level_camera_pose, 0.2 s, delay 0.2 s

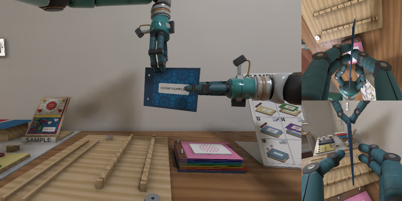R 117 0 424, -92 0 39, 39 0 92, 25, tips 0 -22 145, 12 21 147, -12 21 147. L 30 -63 461, 0 100 -5, 39 5 92, 0, tips 0 8 145, 12 -7 146, -12 -7 147. Base. Head 36 4. Camera 212, 0 8 100, 100 0 0
R529500356408500539539500592025t500500500i500500500m500500500 L507484365500600495539505592000t500500500i500500500m500500500 B500500500 E500500

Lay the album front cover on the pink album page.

R529500355408500539539500592025 L507484364499600495539504592000t500488494i500509496m500511495 B450485481
